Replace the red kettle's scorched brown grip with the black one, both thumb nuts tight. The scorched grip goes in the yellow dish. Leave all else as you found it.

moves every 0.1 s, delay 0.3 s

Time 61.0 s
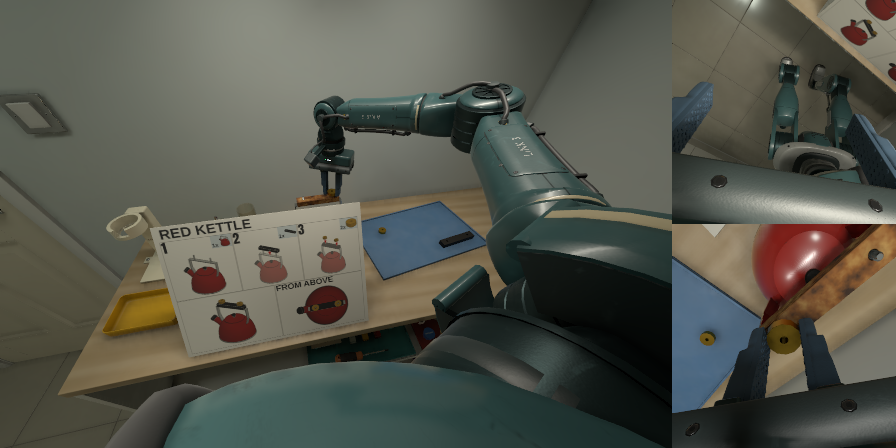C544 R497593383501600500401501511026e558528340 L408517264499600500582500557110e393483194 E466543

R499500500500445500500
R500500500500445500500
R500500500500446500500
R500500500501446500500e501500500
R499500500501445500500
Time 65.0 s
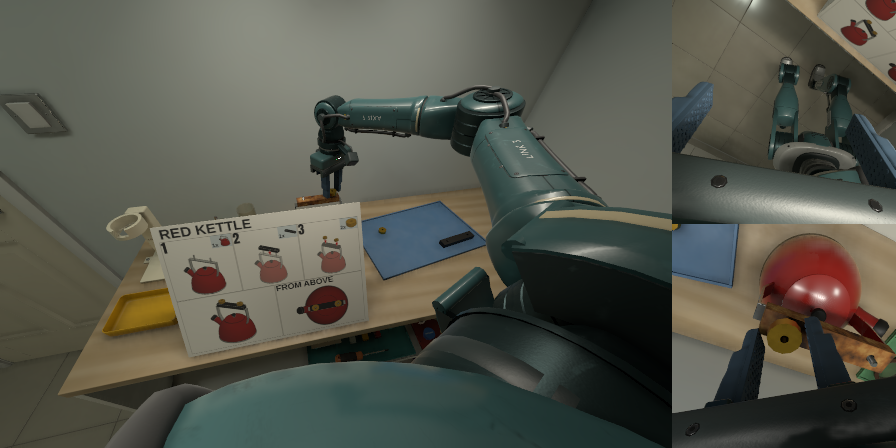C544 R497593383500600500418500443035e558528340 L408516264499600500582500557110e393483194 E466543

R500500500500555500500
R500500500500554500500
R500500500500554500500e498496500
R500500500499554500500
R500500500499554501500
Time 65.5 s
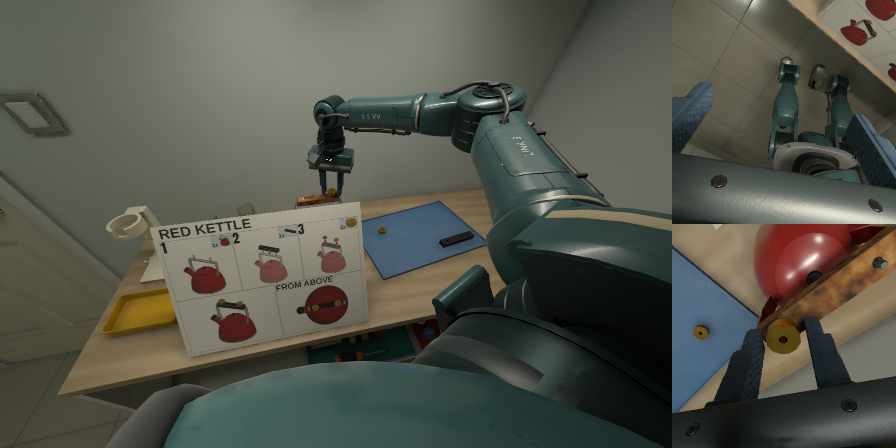C544 R497593383501600500409500542035e557527340 L408516264499600500582500557110e393483194 E466543

R500500500500554500500
R500500500500554500500
R500500499500550500486e500495499
R500500499499528500500
R500500500500502500500
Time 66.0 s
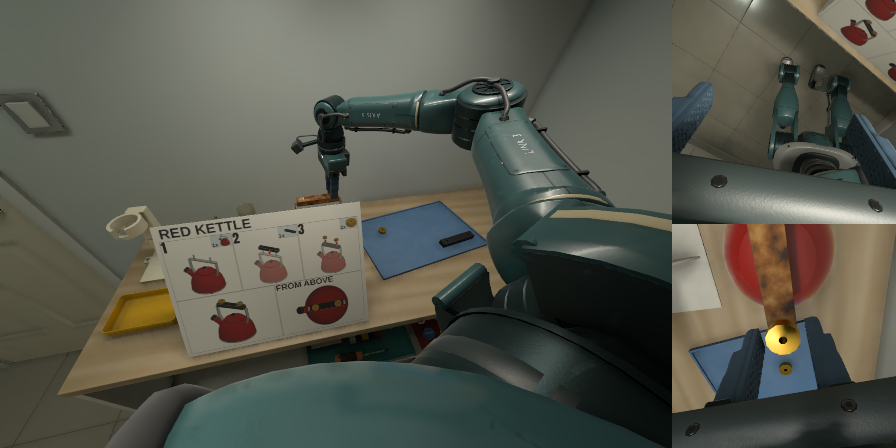C544 R497593383500600500491500600035e557526340 L408516264499600500582500557110e393483194 E466543

R500500500500475500500
R500500500500455500500
R500500500500447500494
R500500501500445500500
R500499501501446500500
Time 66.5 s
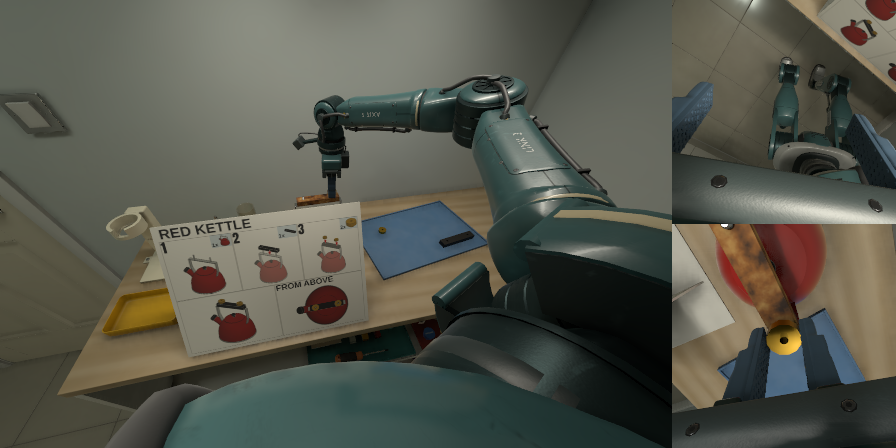C544 R497593383500600500480500598026e557525340 L408516264499600500582500557110e393483194 E466543

R500499500501445500500e501500500
R500499500501445500500
R500500500501446500500
R500499500500445500500
R500499500500446500500
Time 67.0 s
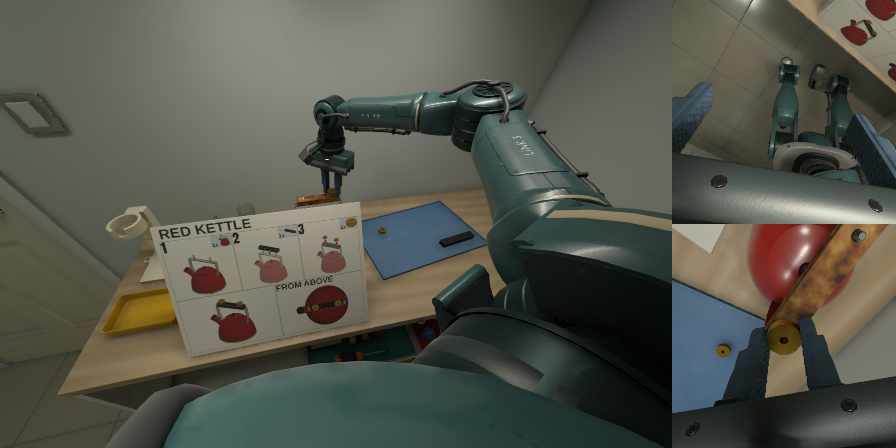C544 R497593383501600500405501531026e558527340 L408516264499600500582500557110e393483194 E466543

R499499500501446500500e500498500
R499499500500446500500
R500500500500445500500
R500500500500445501500
R500500499500445500500
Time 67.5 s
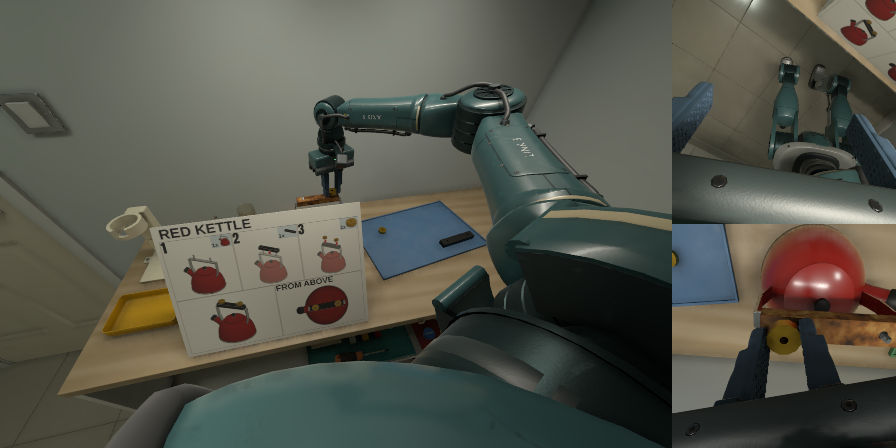C544 R497593383501600500425501434026e558528340 L408516264499600500582500557110e393483194 E466543

R499499499501446500500
R500500500500446500500
R500500500500446500500e499498500
R499499500501445500500
R499499499501446500500
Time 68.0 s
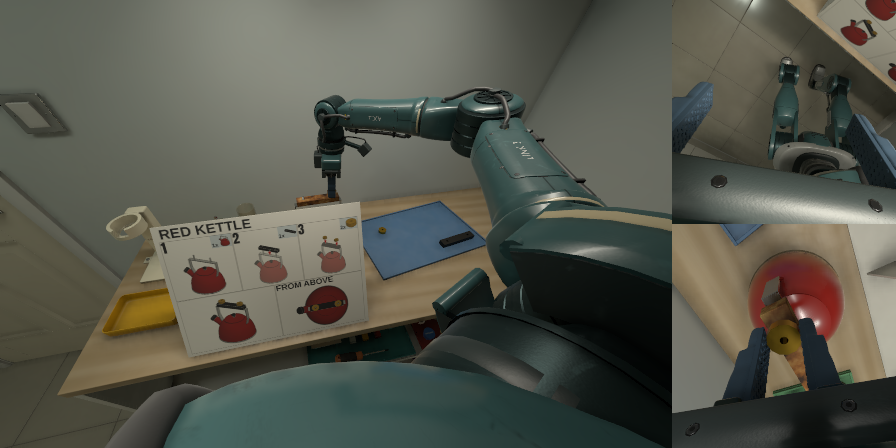C544 R497593383500600500520500402026e558530340 L408516264499600500582500557110e393483194 E466543

R500500500500446500500
R500500500500446501500
R500499499500446501500
R500499499501446500500
R500500500501446500500
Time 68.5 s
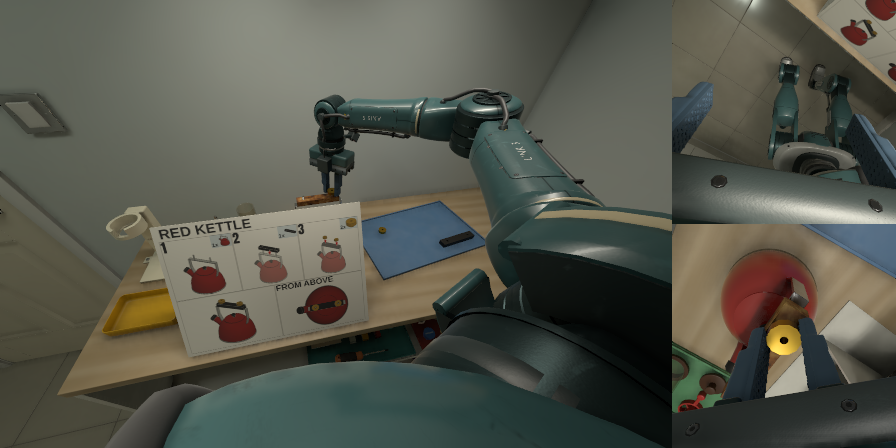C544 R497593383500600500595500468026e558530340 L408516264499600500582500557110e393483194 E466543

R500500500500449500500e499499500
R500500500500469500500
R499500500500489500500
hold
hold
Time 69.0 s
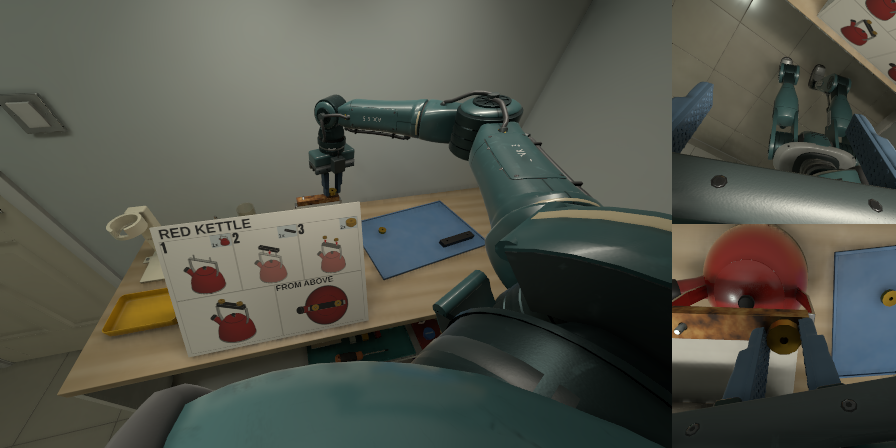C544 R497593383500600500585500553026e558530340 L408516264499600500582500557110e393483194 E466543

R500500499500503500510
R500500500500509500509
R500500500500527500500
R500500500500545500500
R500500500499552500500
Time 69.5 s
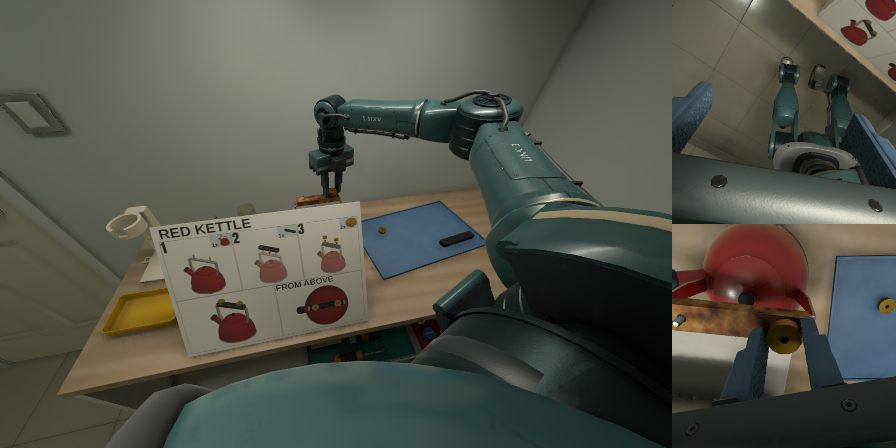C544 R497593383500600500587500549035e558530340 L408516264499600500582500557110e393483194 E466543

R500500500499555500500
R500500500500555500500e501495499
R500500500500554500500
R500500500500555501500
R500501500500554500500
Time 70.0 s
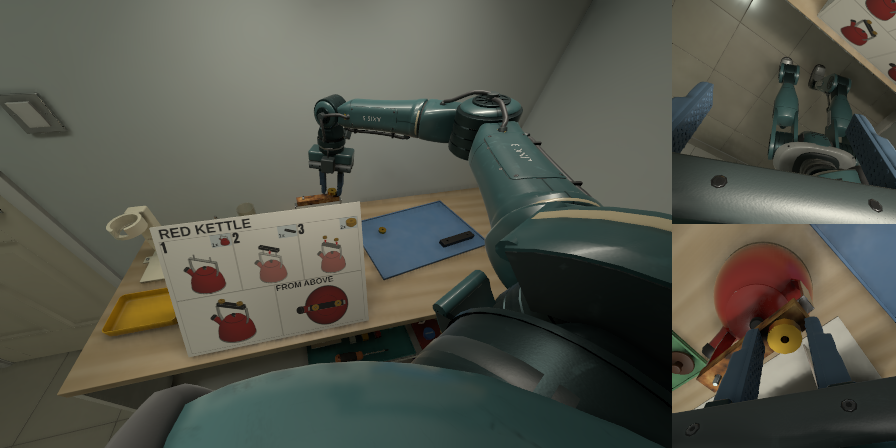C544 R497593383500600500590500457035e558530340 L408516264499600500582500557110e393483194 E466543

R500500500500554500500
R500500500500554500500
R500500501500555500500e500495499
R500500501499554500500
R500499500499554501500
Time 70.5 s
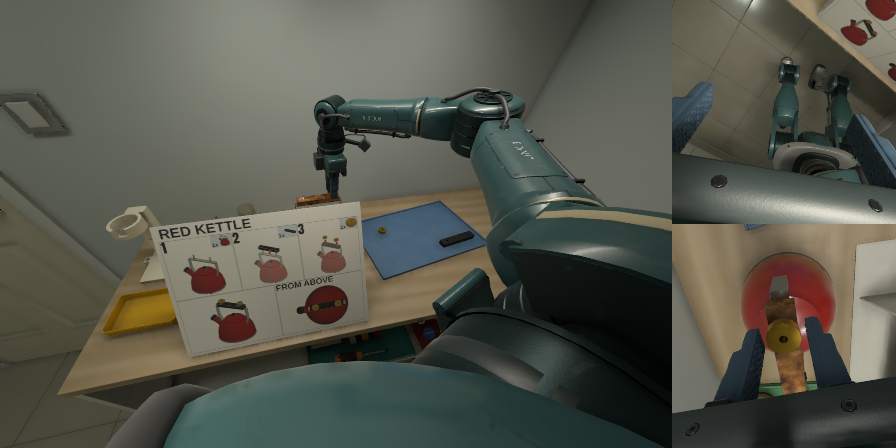C544 R497593383500600500508500400035e558529340 L408516264499600500582500557110e393483194 E466543

R500500499500554500500
R500500500500554500500
R500500500500554500500
R500500500500554500500e498495500
R500500500500554500500
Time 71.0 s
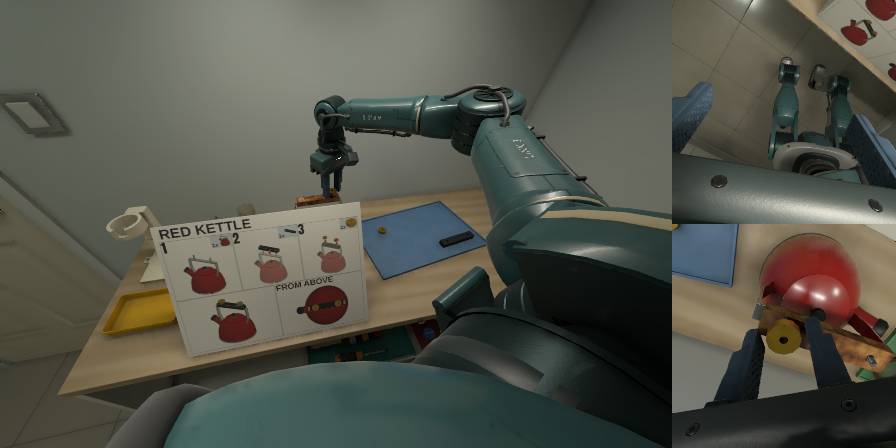C544 R497593383500600500418500443035e558528340 L408516264499600500582500557110e393483194 E466543

R500500500499555500500
R500500500499555500500
R500500500500554500500
R500500500500554500500
R501500500500554500500e500495499
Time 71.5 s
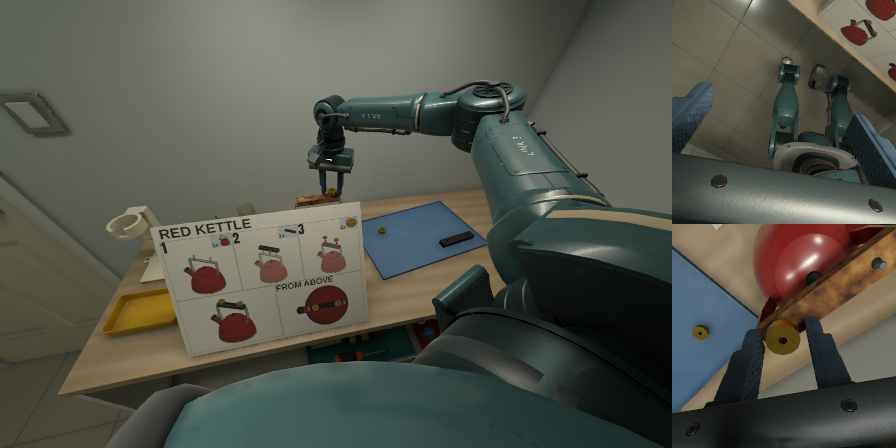C544 R497593383500600500409500542035e557527340 L408516264499600500582500557110e393483194 E466543

R500500500499554500500
R500500500499554500500
R500500500500550500484
R500500500500528500500
R500500500500503500500
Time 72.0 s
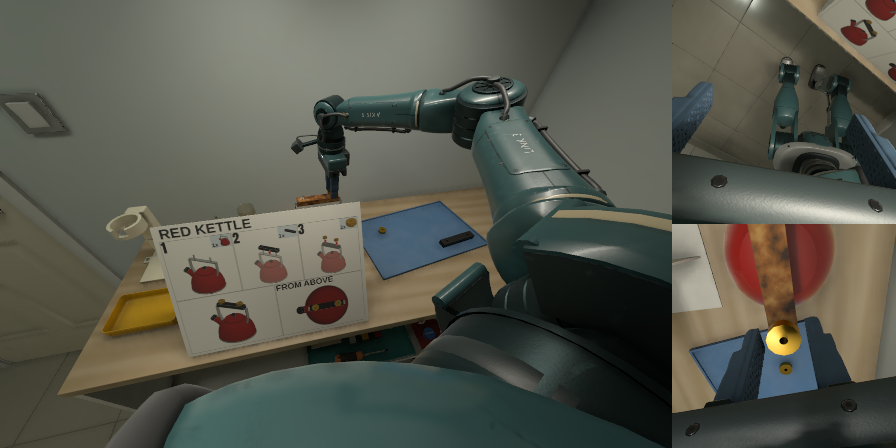C544 R497593383501600499491501600035e557525340 L408516264499600500582500557110e393483194 E466543

R500500500500475500500
R500500500500455500500
R500500500500446500500e500500500
R500500500501446500490
R500500500501446500500
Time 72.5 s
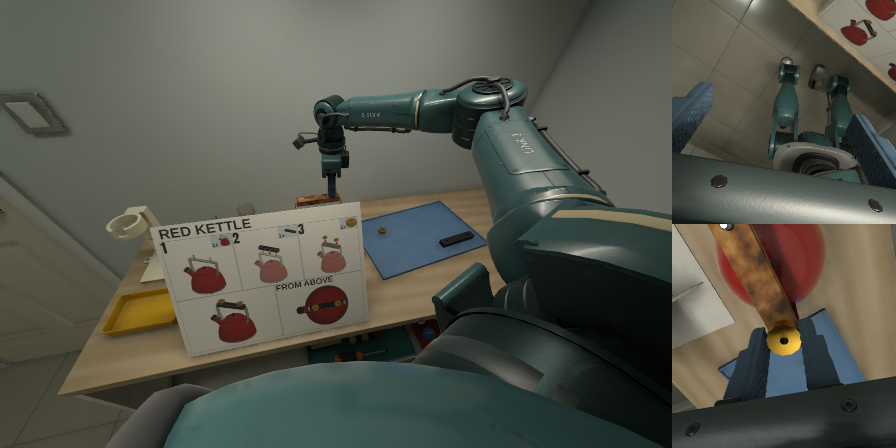C544 R497593383501600500479500598025e557526340 L408516264499600500582500557110e393483194 E466543

R500500500500446500500
R500500500501446500500
R500500500501446500500
R500500501500445500500e500501500
R499500501500445500500
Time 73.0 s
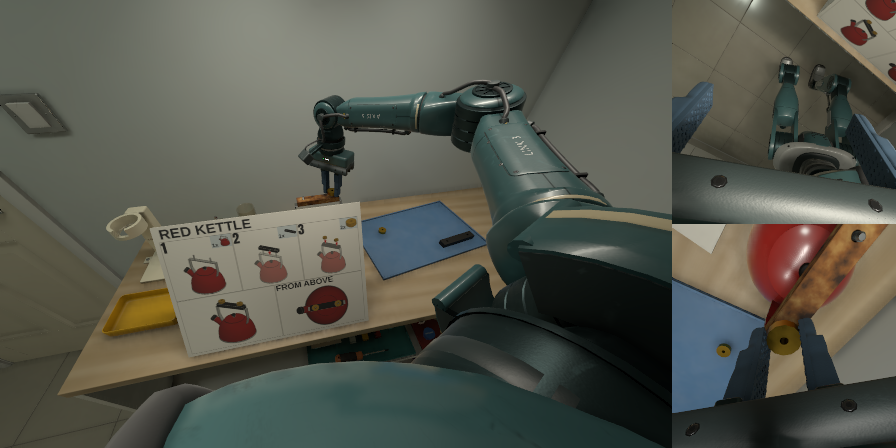C544 R497593383501600500405501532025e558527340 L408517264499600500582500557110e393483194 E466543

R499500500501446500500
R499500500500446500500
R500500499500446500500
R500500499500445500500e502499499
R499500500500446500500
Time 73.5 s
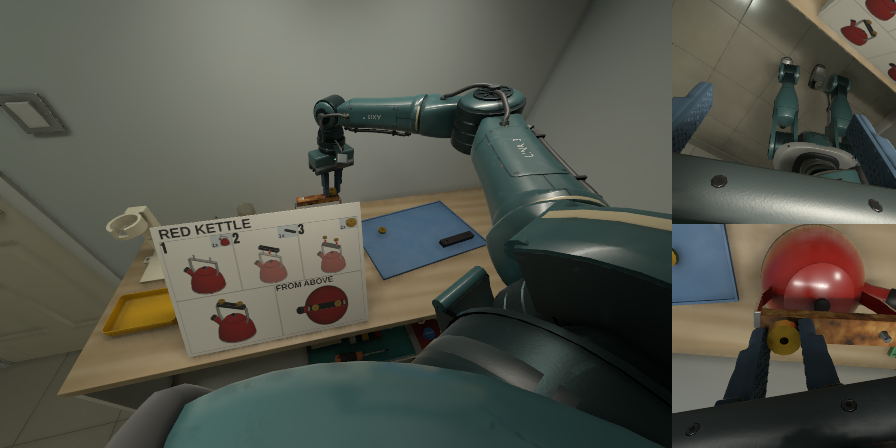C544 R497593383500600500425500434025e558528340 L408516264499600500582500557110e393483194 E466543

R499500500501446500500
R499500499501446500500
R500500499500445500500
R500500500500445501500
R499500500500446501500e500499500
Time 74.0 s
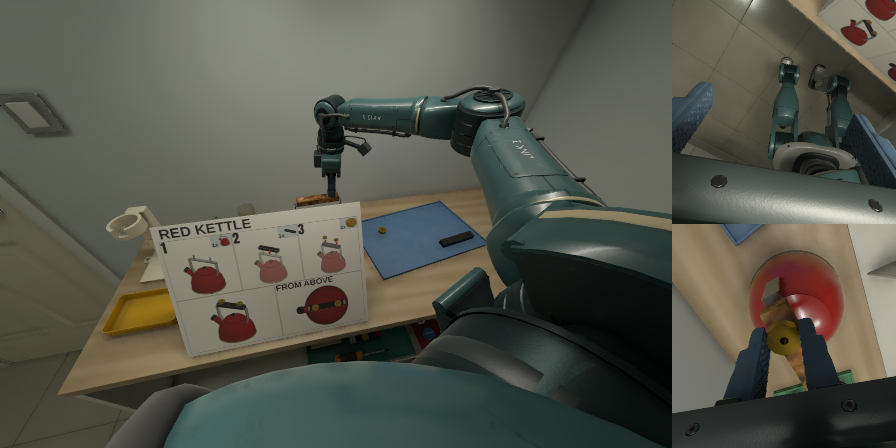C544 R497593383500600500519500402025e558529340 L408516264499600500582500557110e393483194 E466543

R499499500500446500500
R499498500501445500500
R500498500501446500500
R500497500500446500500
R500496500500446500500
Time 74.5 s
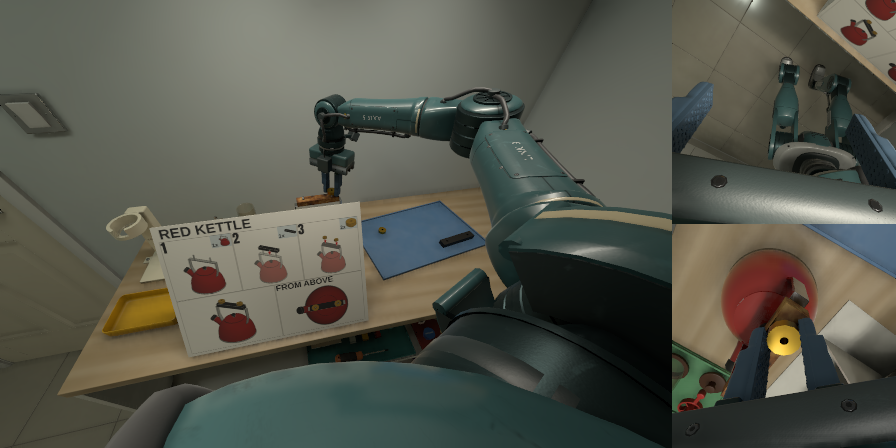C544 R497593383500600500595500468025e558530340 L408516264499600500582500557110e393483194 E466543

R500496500500449500500
R500497500500468500500
hold
hold
hold
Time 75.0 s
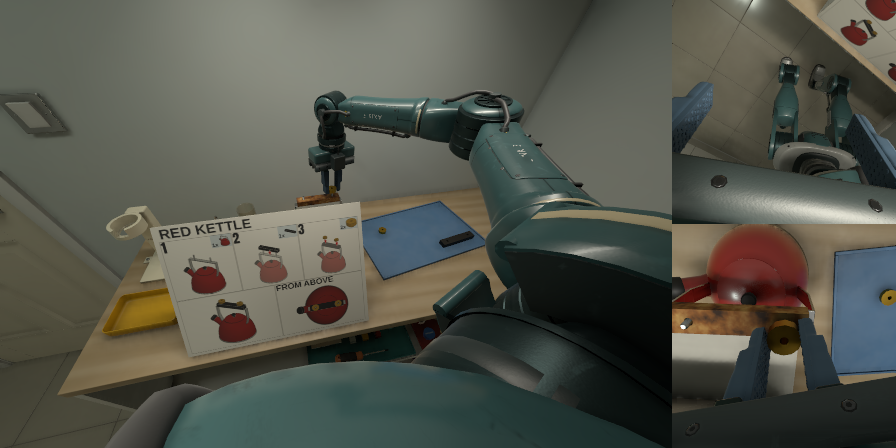C544 R497591383500600499584501554025e558531340 L408516264499600500582500557110e393483194 E466543

R501495500
R504490500501501500500e503491499
R514486500501505500500e512492497
R526485499500510500500e521495495
R540490499500515500500
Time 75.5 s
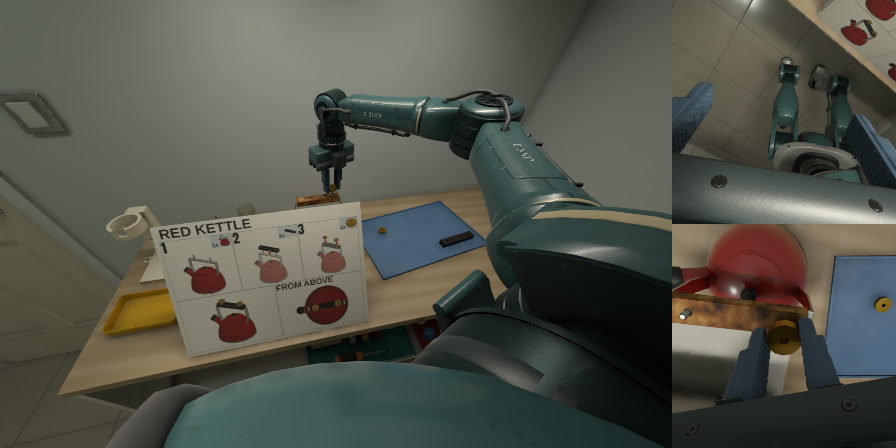C544 R498589383500600500584500554025e559529340 L408516264499600500582500557110e393483194 E466543

R549497498500519500500
R551508496500521500500
R549517494500522499500
R547525491499522499500
R546529490499521500500
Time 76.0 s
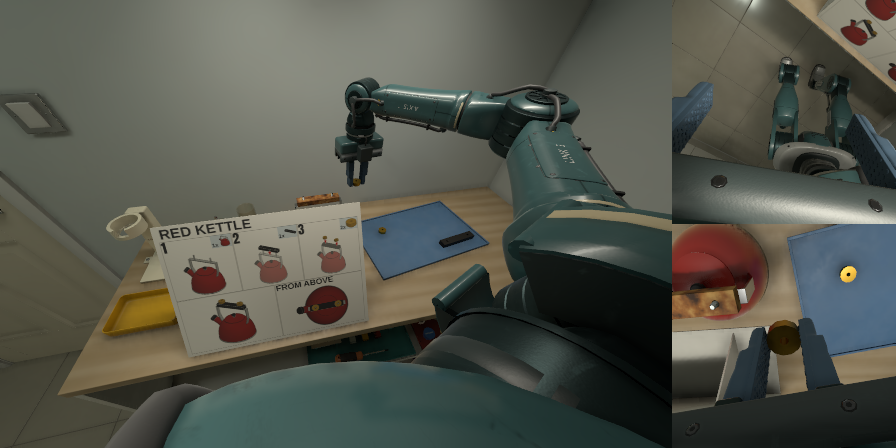C544 R520586382500600501597500526025e578529333 L408517264500600500582500557110e393483194 E466543

R542533491500521500500
R536536492500521500500
R526543493500521500500
R517549495500521500500
R510550496500519500500
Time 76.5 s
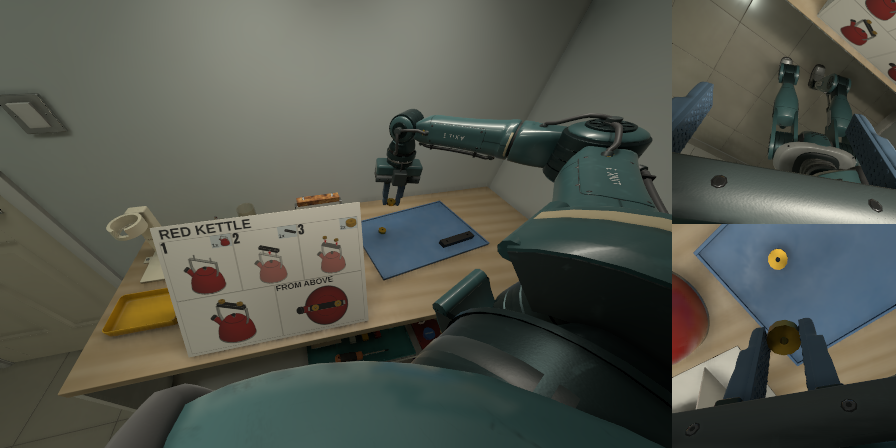C544 R543603377501600500599499485025e594536323 L408517264500600500582500557110e393483194 E466543

R508548496500517500500
R505540498500511500500e493505506
R502530499500505500500e492504506
R500520500e494502505
R500513500
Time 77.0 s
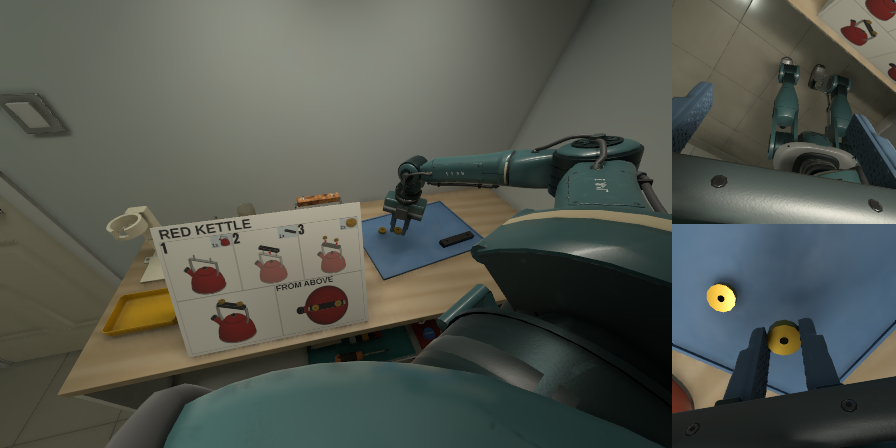C544 R550629374501600499589499454025e593540324 L408517264499600500582500557110e393483194 E466543

hold
R500501500
hold
hold
R500500500
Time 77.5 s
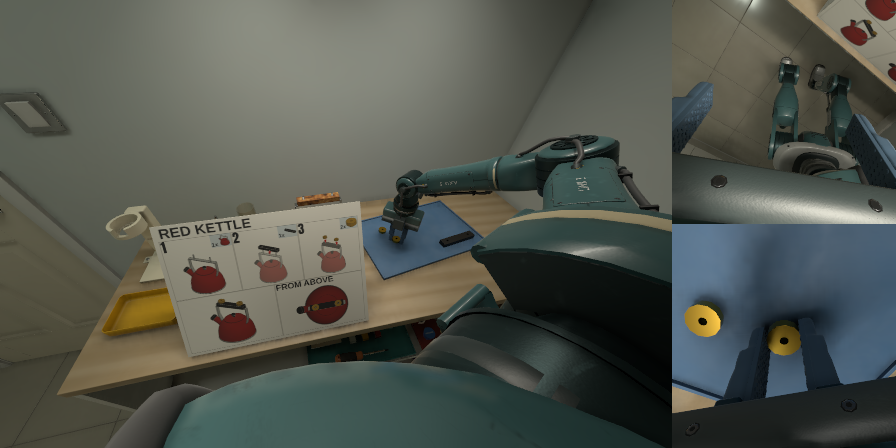C544 R550635374501600500588499452025e591541325 L408516264499600500582500557110e393483194 E466543

R500502500
R500504500
R500505500
R500505500
R500504500
R500500500
hold
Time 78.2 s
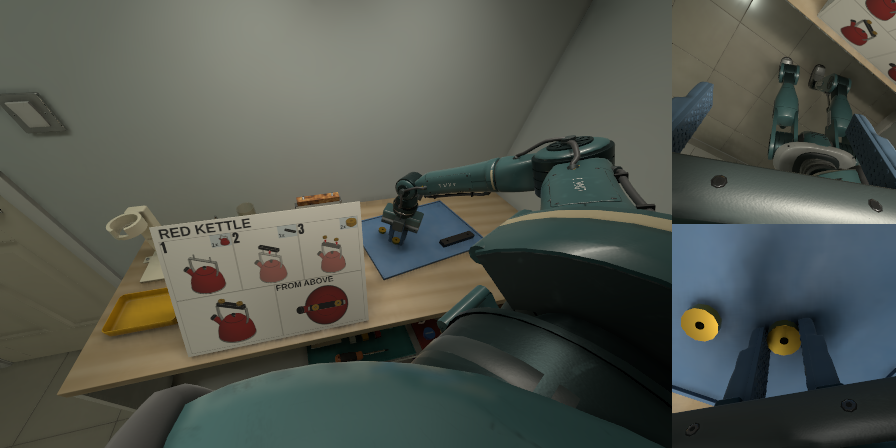C544 R550637374501600500588499452025e590541326 L408516264499600500582500557110e393483194 E466543

hold
hold
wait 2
R500500500501500501510
R500500500501500501514
R500498500
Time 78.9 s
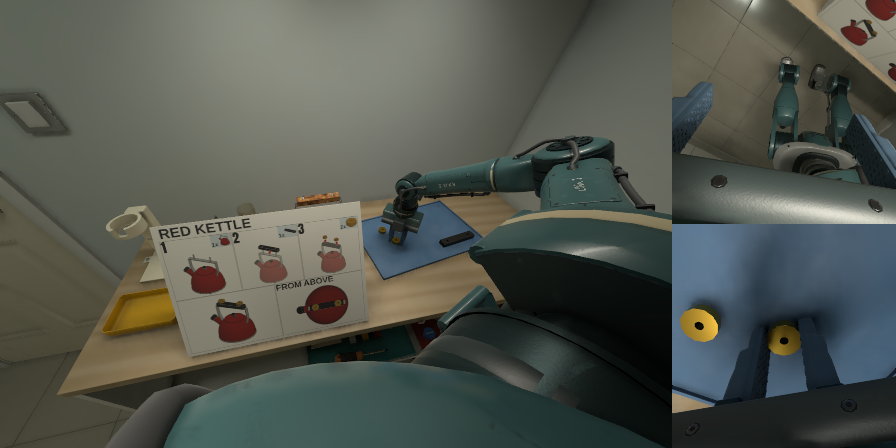C544 R550637374501600500588499452025e590541326 L408516264499600500582500557110e393483194 E466543

R500493500500500500506
R499481500500502501500
R498469501500504501500
R496457502500507500500
R493450503500511500500
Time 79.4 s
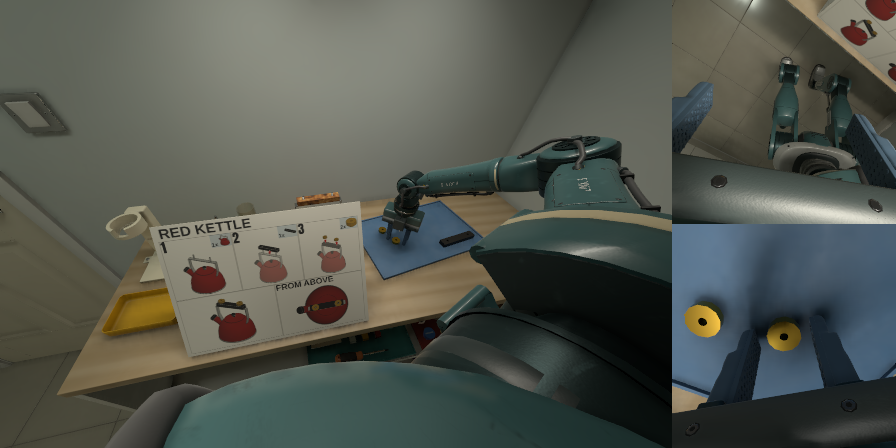C544 R550633374499600500587501451042e593540324 L408516264499600500582500557110e393483194 E466543

R490446504500513500500
R487447504499514499503
R477452505499515500500
R467459506500515500500
R459464507500515500500e473486520
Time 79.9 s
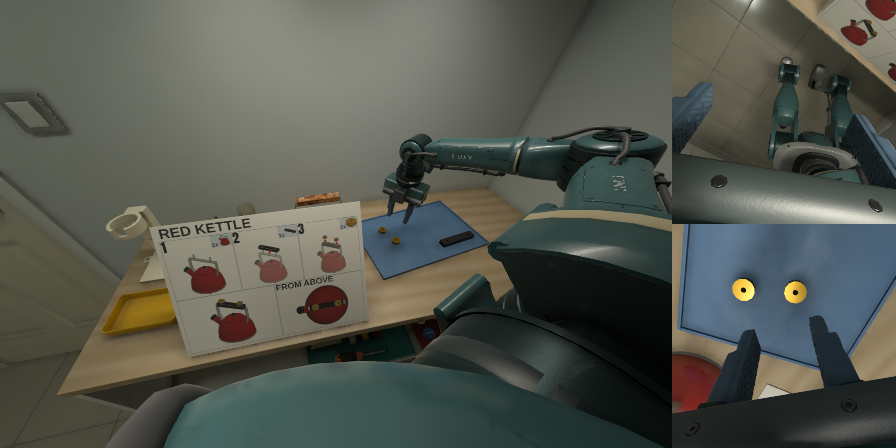C544 R545605376500600501575501434043e596536322 L408516264499600500582500557110e393483194 E466543

R454466507499515500500e468484521
R453469507500515500500e465484520
R452474506500515500500
R450487503500514500500
R446499501500514500500
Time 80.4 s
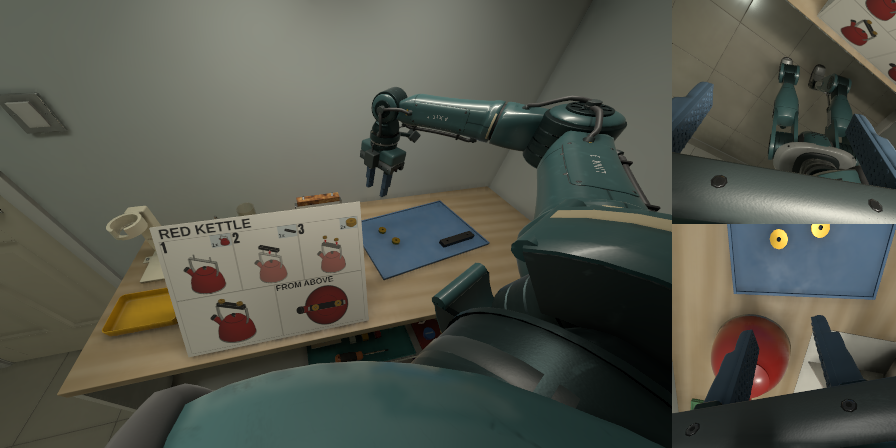C544 R523585380500600501553501415045e581529332 L408516264499600500582501557110e393483194 E466543

R446507499500514500500
R449510498500514500500
R461509498500511501500
R475506499500507501500
R488503500
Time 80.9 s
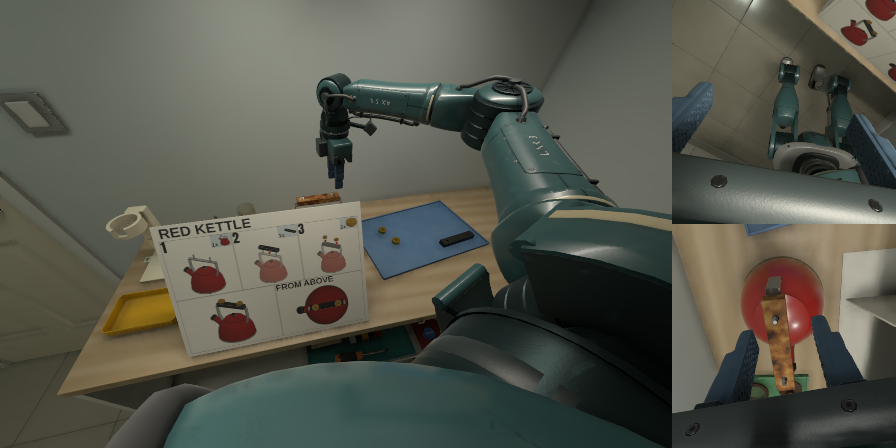C544 R494584381501600500528500404045e557526340 L408516264499600500582501557110e394483194 E466543

hold
R500500500
hold
R500502500500500500497
R500512500
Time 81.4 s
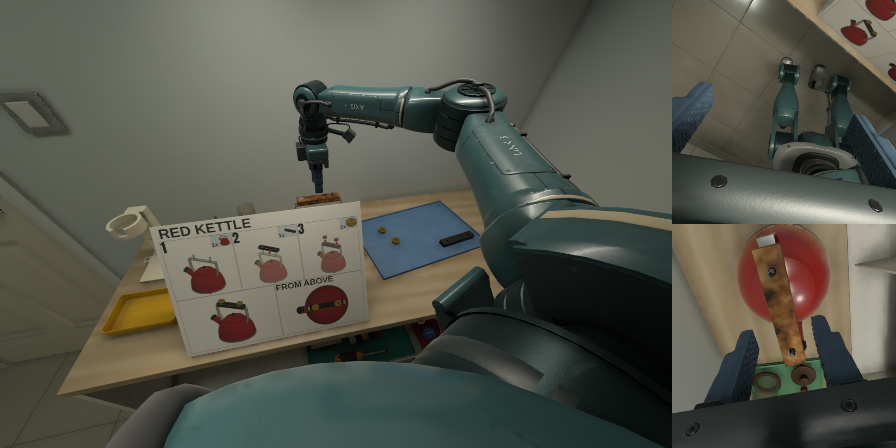C544 R487586380500600500522500402045e551527341 L408516264499600500582500557110e393483194 E466543

R500522501500500500497
R500523501
R500518501
R500513500
R500509500
